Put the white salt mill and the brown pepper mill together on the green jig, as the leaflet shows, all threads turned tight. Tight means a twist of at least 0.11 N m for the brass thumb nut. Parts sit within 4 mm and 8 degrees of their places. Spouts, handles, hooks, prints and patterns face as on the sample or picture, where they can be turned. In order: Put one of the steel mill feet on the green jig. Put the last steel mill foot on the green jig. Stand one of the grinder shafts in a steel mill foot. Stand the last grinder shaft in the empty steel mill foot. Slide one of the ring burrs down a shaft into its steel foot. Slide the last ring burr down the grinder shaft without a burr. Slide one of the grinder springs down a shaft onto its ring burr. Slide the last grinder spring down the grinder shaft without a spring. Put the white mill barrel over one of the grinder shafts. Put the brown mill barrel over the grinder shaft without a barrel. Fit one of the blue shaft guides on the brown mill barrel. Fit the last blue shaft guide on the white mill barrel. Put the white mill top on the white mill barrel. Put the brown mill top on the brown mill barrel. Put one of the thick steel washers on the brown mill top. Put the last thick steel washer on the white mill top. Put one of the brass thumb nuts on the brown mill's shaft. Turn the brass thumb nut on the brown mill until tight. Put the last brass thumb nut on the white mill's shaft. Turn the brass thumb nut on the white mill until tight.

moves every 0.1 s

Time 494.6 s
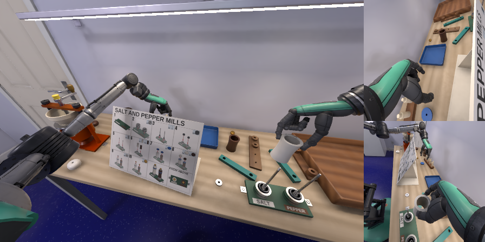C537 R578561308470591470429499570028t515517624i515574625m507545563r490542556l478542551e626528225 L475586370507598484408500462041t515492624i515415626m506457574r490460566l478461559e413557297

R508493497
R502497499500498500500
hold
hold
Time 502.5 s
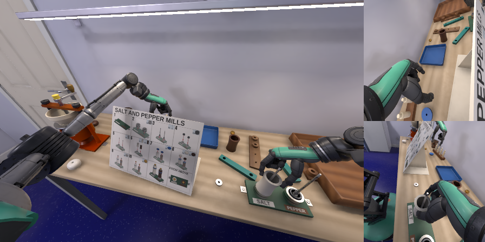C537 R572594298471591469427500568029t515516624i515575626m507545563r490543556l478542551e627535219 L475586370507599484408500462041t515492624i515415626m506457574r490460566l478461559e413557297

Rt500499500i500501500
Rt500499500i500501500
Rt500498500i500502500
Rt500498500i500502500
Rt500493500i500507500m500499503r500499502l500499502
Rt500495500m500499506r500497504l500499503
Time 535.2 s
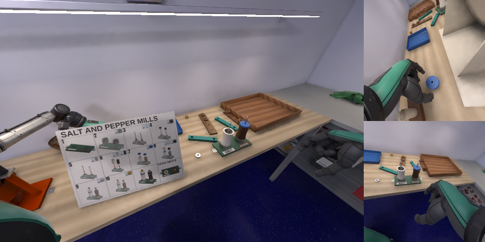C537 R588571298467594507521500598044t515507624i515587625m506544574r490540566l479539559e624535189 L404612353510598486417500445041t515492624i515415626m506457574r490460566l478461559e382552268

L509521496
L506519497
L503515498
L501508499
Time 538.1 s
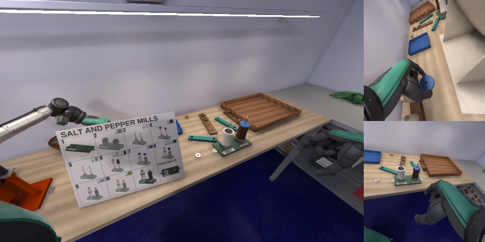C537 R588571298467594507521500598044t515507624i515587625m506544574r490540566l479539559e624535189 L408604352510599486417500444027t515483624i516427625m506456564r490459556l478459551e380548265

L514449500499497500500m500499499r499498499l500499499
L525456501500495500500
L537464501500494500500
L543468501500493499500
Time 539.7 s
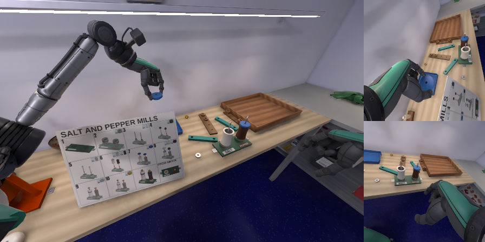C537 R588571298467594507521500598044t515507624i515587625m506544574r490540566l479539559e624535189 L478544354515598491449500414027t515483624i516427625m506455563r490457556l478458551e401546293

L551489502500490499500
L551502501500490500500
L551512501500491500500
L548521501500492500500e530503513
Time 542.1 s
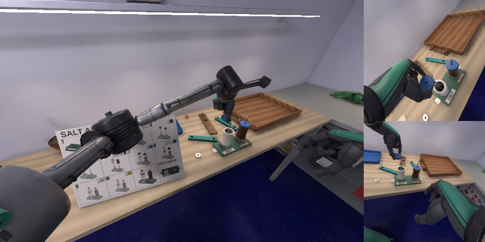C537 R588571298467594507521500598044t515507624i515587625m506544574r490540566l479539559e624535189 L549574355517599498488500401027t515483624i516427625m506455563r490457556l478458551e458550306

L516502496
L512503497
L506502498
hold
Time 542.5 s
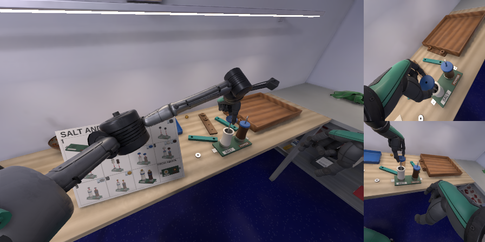C537 R588571298467594507521500598044t515507624i515587625m506544574r490540566l479539559e624535189 L554575353517599498489500401027t515483624i516427625m506455563r490457556l478458551e463550305

hold
L499501500
L500503500
L500505500
L500505500
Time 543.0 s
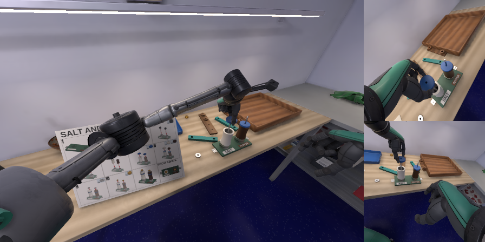C537 R588571298467594507521500598044t515507624i515587625m506544574r490540566l479539559e624535189 L554576353517599498489500401027t515483624i516427625m506455563r490457556l478458551e463551305

L499505500
L499505500
L500505500
L500505500
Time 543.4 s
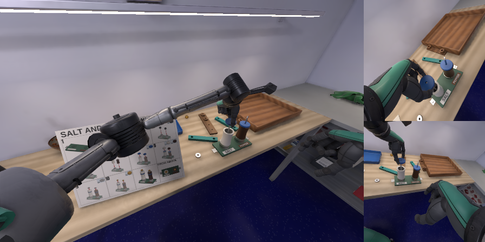C537 R588571298467594507521500598044t515507624i515587625m506544574r490540566l479539559e624535189 L554578353517599498489500401027t515483624i516427625m506455563r490457556l478458551e462552305

L500505500
L500506500
L500506500
L500505499
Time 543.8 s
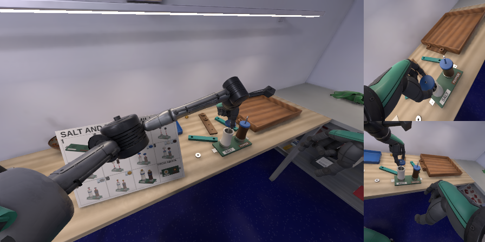C537 R588571298467594507521500598044t515507624i515587625m506544574r490540566l479539559e624535189 L554581353517599498489500401027t515483624i516427625m506455563r490457556l478458551e462553305

L499505499
L499505500
L500505500
L500505500
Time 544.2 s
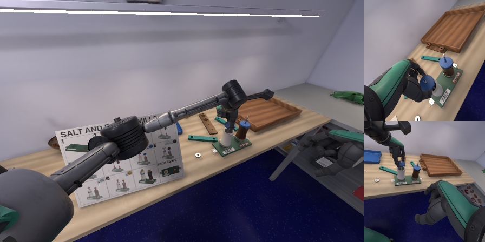C537 R588571298467594507521500598044t515507624i515587625m506544574r490540566l479539559e624535189 L554583353517599498489500401027t515483624i516427625m506455563r490457556l478458551e462554304

L500505500
L500505500
L500505500
L500505500
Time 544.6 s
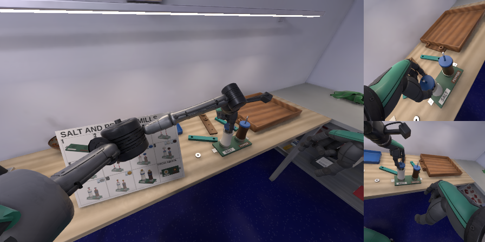C537 R588571298467594507521500598044t515507624i515587625m506544574r490540566l479539559e624535189 L554586353517599498489500401027t515483624i516427625m506455563r490457556l478458551e462555304

L500505500e498499500
L500505500
L500505500
L500506499
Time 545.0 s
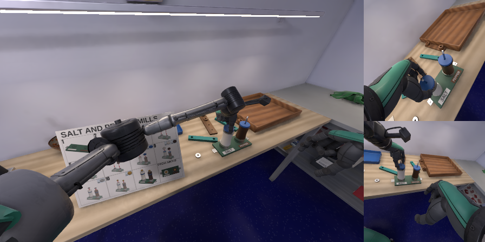C537 R588571298467594507521500598044t515507624i515587625m506544574r490540566l479539559e624535189 L554588353517599498489500401027t515483624i516427625m506455563r490457556l478458551e461556304

L500505499
L499505500
L499505500
L500505500
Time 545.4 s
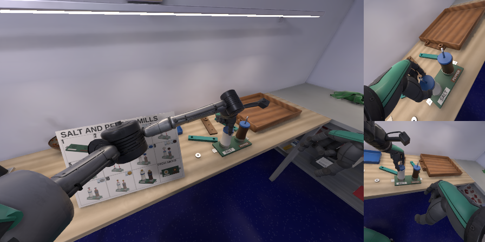C537 R588571298467594507521500598044t515507624i515587625m506544574r490540566l479539559e624535189 L554590353517598498489500401027t515483624i516427625m506455563r490457556l478458551e461557304

L500505500
L500499500
L500499500
hold
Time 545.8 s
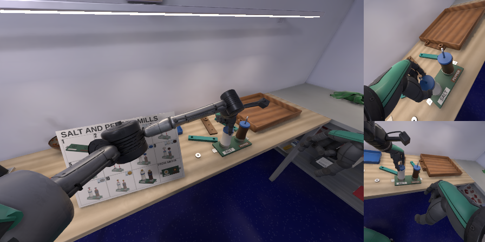C537 R588571298467594507521500598044t515507624i515587625m506544574r490540566l479539559e624535189 L554590354517599498489500401027t515483624i516427625m506455563r490457556l478458551e461557304

hold
Li501515497
hold
R497496500 Lt501489499i501509499
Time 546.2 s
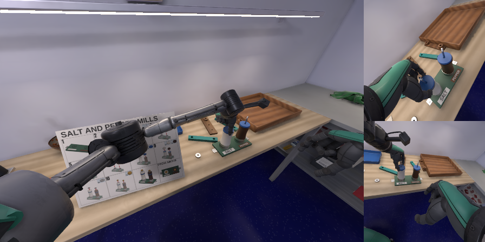C537 R588571298467594507521500598044t515507624i515587625m506544574r490540566l479539559e624535189 L554590353517599498489500401027t515483624i515427625m506455563r490457556l478458551e461557304

R491489501 Lt500498500i501502500
R483480503500501500500 Lt500501500i501500500
R477471504 Lt500502500i500499500
R476470504 Lt500502500i500499500
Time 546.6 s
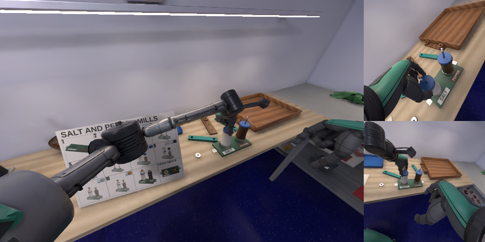C537 R581561299467594507522500598044t515507624i515587625m506544574r490540566l479539559e625534194 L554590353517599498489500401031t515485625i516425626m506455563r490457556l478458551e461557304

R480476503 Lt500502500i500498500
R486484502 L497496500t500505500i500493500m500501503r500502502l500501502
R494492501 L488487501t500504500m500502507r500501504l500501503
R498497500 L476478502500501500500t500502500m500502507r500502507l501502506
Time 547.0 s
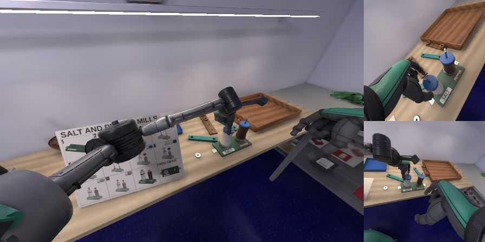C537 R576556300467594507522500598044t515507624i515587625m506544574r490540566l479539559e626532199 L552588353517599498489500401037t515489625i516419626m506456566r490458558l478459552e459557304

L465473503500503499500m500501507l500501504
R499499500500501500500 L459471503499505498500t500503500i500496500m500500505r500500504l500500502
R500500500 L455471503499506498500t500504500i500495500r500500502l500500502
R500500500 L454470502499507498500r500500502e455492500
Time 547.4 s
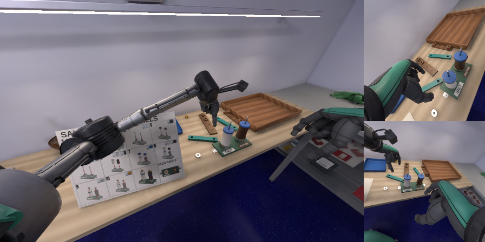C537 R576556300467594508523500597044t515507624i515587625m506544574r490540566l479539559e626532199 L533575355519598496482500402042t515492625i516414626m506457573r490459564l478460557e444555306

L453470502499508498500r500500502
L453469502499508497500m500500501r500500502l501500501
L453469501498508497500l501500501
L453470501498507498500r500501501
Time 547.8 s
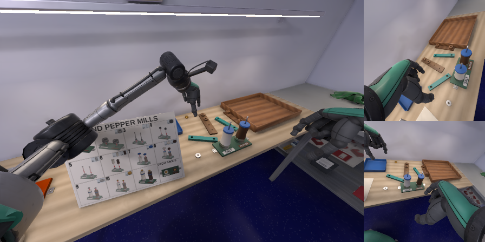C537 R576556300467594508523500597044t515507624i515587625m506544574r490540566l479539559e626532199 L513562355523597492470499404044t515493625i516413626m506457574r490459566l479460559e425552304

L453471502499507498500l500500501
L451475502499508497500
L449483502499509497500
L446492502499509497500e464496480
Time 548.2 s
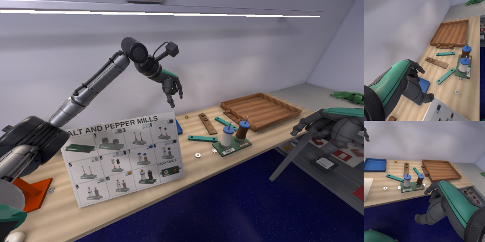C537 R576556300467594508523500597044t515507624i515587625m506544574r490540566l479539559e626532199 L492553356525596488459500409044t515493625i516413626m506457574r490460566l478460559e410550298

L445499502498509497500e464497477
L445504502498509497500
L446506502499509498500
L450505502499508498500
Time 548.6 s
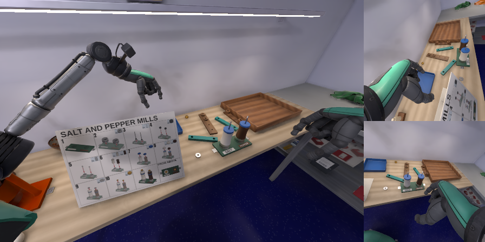C537 R576555300467594508523500597044t515507624i515587625m506544574r490540566l479539559e626532199 L472554357527595483449500414044t515493625i516413626m506457574r490460566l478460559e396549287

L460504502499506498500
L473503501499504499500
L487501501
L497500500500501500500
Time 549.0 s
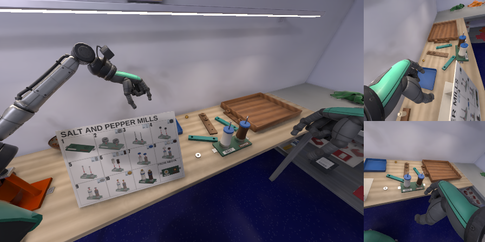C537 R576555300467594508523500597044t515507624i515587625m506544574r490540566l479539559e626532199 L459556357528594481443500418044t515493625i516413626m506457574r490460566l478460559e392548283

hold
hold
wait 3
R499499500 L500501500
hold
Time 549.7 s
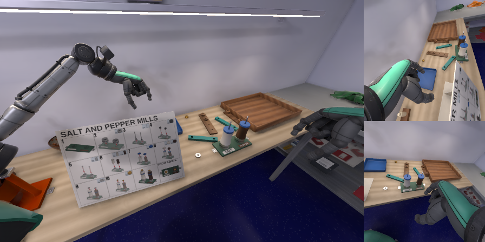C537 R576555300467594507523500597044t515507624i515587625m506544574r490540566l479539559e626532199 L459556357528594481443500418044t515493625i516413626m506457574r490460566l478460559e391549283

L500500500
R500500500
hold
B500504504
B499513514
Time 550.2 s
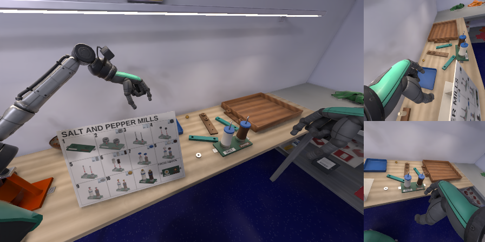C537 R575556300467594508523500597044t515507624i515587625m506544574r490540566l479539559e626532199 L459556357528594481443500418044t515493625i516413626m506457574r490460566l478460559e391549283

B499524526
B498534536
B497542544
B496548551
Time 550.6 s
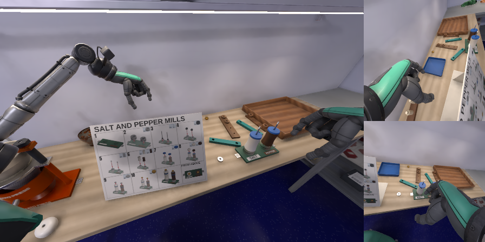C537 R576555300467594507523500597044t515507624i515587625m506544574r490540566l479539559e628532196 L459556357528594481443500418044t515493625i516413626m506457574r490460566l478460559e395549284

B495551555
B495553557
B495551555
B496548552
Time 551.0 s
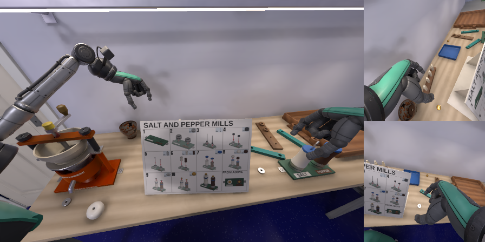C537 R576555300467594507523500597044t515507624i515587625m506544574r490540566l479539559e629532196 L459556357528594481443500418044t515493625i516413626m506457574r490460566l478460559e396549284

B497542546
B498535538
B498525527
B499515516
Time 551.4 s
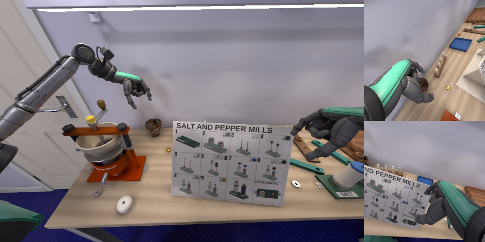C537 R576555300467594507523500597044t515507624i515587625m506544574r490540566l479539559e628532198 L459556357529594480443500418044t515493625i516413626m506457574r490460566l478460559e394549283

hold
hold
hold
hold
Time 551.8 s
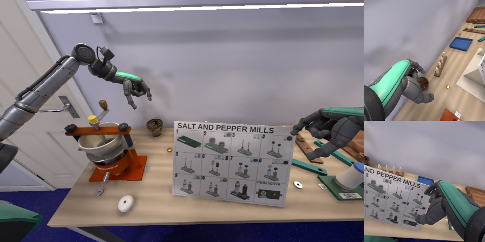C537 R576555300467594508523500597044t515507624i515587625m506544574r490540566l479539559e625532199 L459556357528594481443500418044t515493625i516413626m506457574r490460566l478460559e391549283

hold
hold
hold
hold
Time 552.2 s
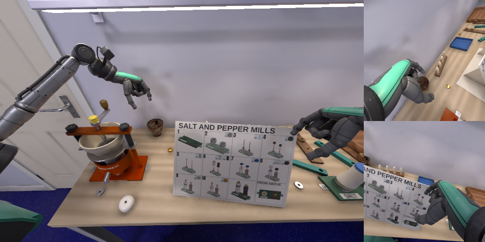C537 R576555300467594507523500597044t515507624i515587625m506544574r490540566l479539559e626532199 L459556357528594481443500418044t515493625i516413626m506457574r490460566l478460559e392549283

R487498503500498500500 L490507504
R470496507500496500500 L477515509
R456495511500494500500 L464520511
R449494513500493500500 L456521511
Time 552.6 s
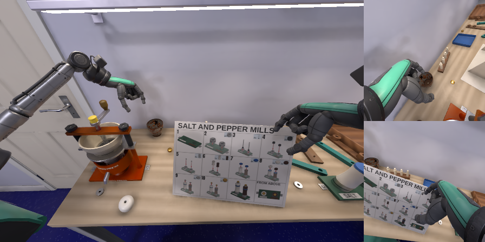C537 R565554302467594506518500598044t515507624i515587625m506544574r490540566l479539559e627530209 L451561360528594481443500418044t515493625i516413626m506457574r490460566l478460559e389549280

R446495512500492500500 L452520509
R446496511501492500500e493489551 L451520507
R446500508501494501500e489487549 L453521506
R445503504e486488548 L455525504
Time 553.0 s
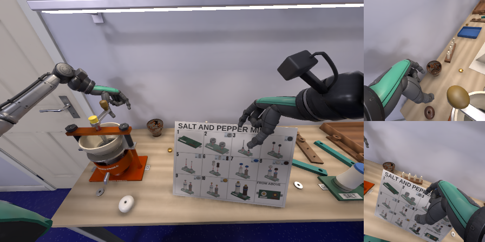C537 R539553307466594502507500600044t515507624i515587625m506544574r490540566l479539559e624526231 L428572364529594480443500418044t515493625i516413626m506457574r490460566l478460559e386549275

R446509500500501500500e481490549 L460532500
R447513497500504500500e476491549 L466539496500500501500
R448517494501505501500e472493547 L472543494e494502489
R450521491501504501500e468496545 L477546494e496502491
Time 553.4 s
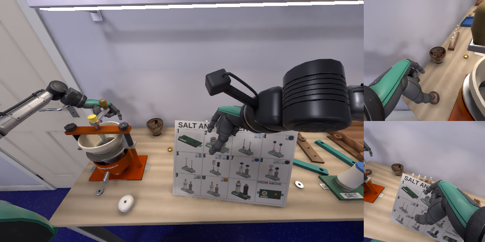C537 R516559305466594504512500599044t515507624i515587625m506544574r490540566l479539559e614522251 L414589363528594480443500418044t515493625i516413626m506457574r490460566l478460559e383550270

R453524489500499500500e467499540 L480546495
R455529489500495500500e467507536 L482548496
R456530490500493501500e469510531 L486538498
R457532489500493501500e466513529 L490528499
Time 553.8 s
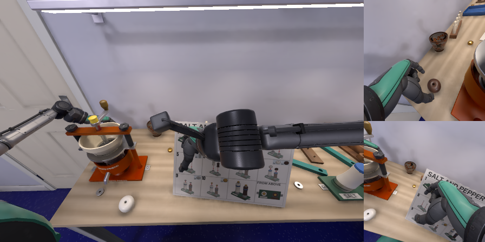C537 R499570301466594502506500600044t515507624i515587625m506544574r490540566l479539559e600524268 L408606361528594480443500418044t515493625i516413626m506457574r490460566l478460559e384554269

R458533488500492500500e464515527 L495515499
R458534488500492500500e465517524
R459533489501492501500e464517520
R459533489501491501500e463518517
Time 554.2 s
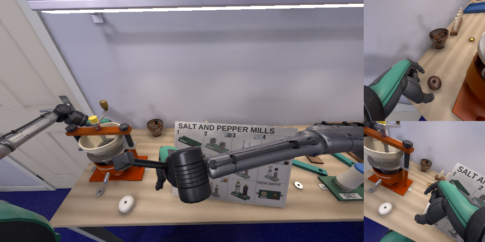C537 R479587296466594498493500600044t515507624i515587625m506544574r490540566l479539559e584530278 L406610361528594480443500418044t515493625i516413626m506457574r490460566l478460559e384555270

R459534490500491500500e463519515
R458534491500491500500e462520512
R459534491500491501500e463522508
R461533490501492501500
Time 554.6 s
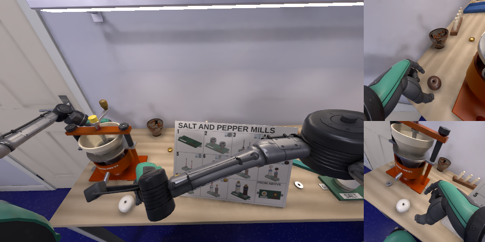C537 R461601291467594493480501598044t515507624i515587625m506544574r490540566l479539559e567539283 L406609361528594480443500418044t515493625i516413626m506457574r490460566l478460559e384555269

R468527492501493501500e473525501
R477519495500495500500e482526498
R488510498500497500500e492519497
Re498508499
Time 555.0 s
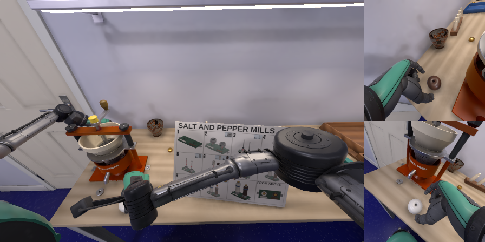C537 R452609289467594491473500596044t515507624i515587625m506544574r490540566l479539559e559548283 L406610361528594480443500418044t515493625i516413626m506457574r490460566l478460559e385555270

hold
hold
hold
hold
R495508498e496513497 L507507497
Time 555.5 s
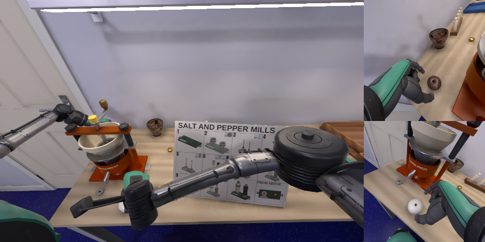C537 R453608289467594491473500596044t515507624i515587625m506544574r490540566l479539559e559548283 L406609361528594480443500418044t515493625i516413626m506457574r490460566l478460559e384555269

R490515496e492525494 L513513495500501500500
R490517496e493529492 L513517495
R494516497e497527491 L508517497
R498516499500501500500e500523492 L505516499
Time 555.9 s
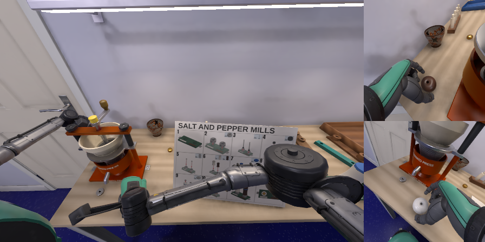C537 R449615288467594491473500596044t515507624i515587625m506544574r490540566l479539559e556560280 L411616359528594480443500418044t515493625i516413626m506457574r490460566l478460559e385557268

R500514499e501517493 L502514500
R501509500e501509496 L500508500
hold
R500500499 L500500499
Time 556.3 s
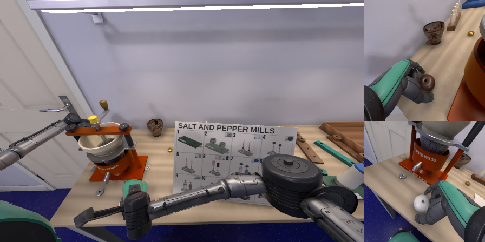C537 R449619288467594491474500597044t515507624i515587625m506544574r490540566l479539559e556564278 L411620360528594480443500418044t515493625i516413626m506457574r490460566l478460559e385559269

Rt500503500i500497500 Lt500498500i500502500
Rt500505500i500495500 Lt500496500i500504500
Ri500495500
Rt500504500i500495500 Lt500497500i500504500
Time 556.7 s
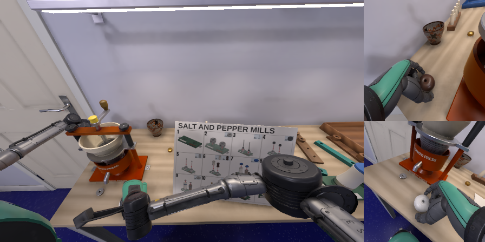C537 R449619288467594491474500597038t515510624i515583625m506544574r490540566l479539559e556564278 L411620359528594480443500418039t515490625i516416626m506457574r490460566l478460559e385559269

Rt500504500i500495500 Lt500497500i500505500
Ri500495500 Lt500497500
Rt500504500i500495500 Lt500497500i500505500
Rt500504500i500495500 Lt500497500i500505500
